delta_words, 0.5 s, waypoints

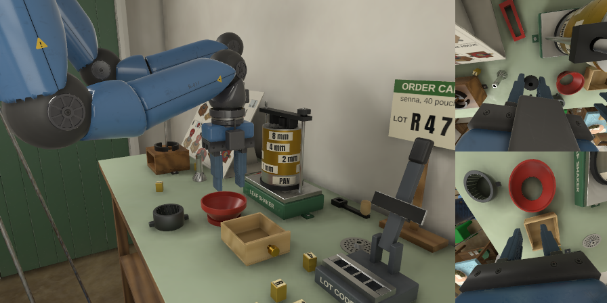R -2 238 628, 0 100 -1, 92 0 38, 38. L 12 188 883, 3 100 -1, 18 -2 -98, 29. Base. Camera 361, 0 27 96, 100 2 0

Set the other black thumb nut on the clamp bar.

R right 0 L right 53 up 99 away 26 tipnear 2 ccw 35 tipright 1 close 29 B500500500
